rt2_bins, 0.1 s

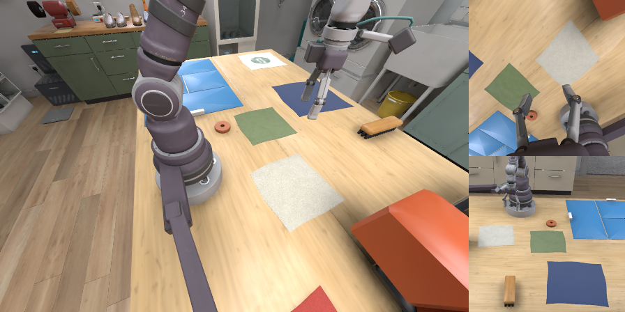R 280 -45 198, 0 0 -100, -43 -90 0, 56. Camera 27 -268 382, 22 60 -77, 94 -35 0

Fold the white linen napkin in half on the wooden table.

0 132 121 119 126 129 103 111
